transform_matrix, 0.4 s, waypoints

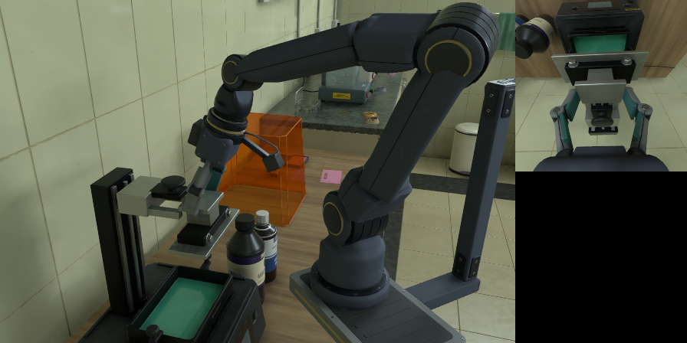R 264 203 386, 23 26 -94, -73 68 1, 72. Camera -408 422 730, 83 -40 -39, -44 -90 -1
matrix: -0.638 -0.733 0.235 0.264 -0.685 0.680 0.261 0.203 -0.351 0.006 -0.936 0.386; gripper: 0.072

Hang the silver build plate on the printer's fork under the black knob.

matrix: -0.636 -0.736 0.234 0.269 -0.688 0.677 0.260 0.207 -0.349 0.004 -0.937 0.384; gripper: 0.062
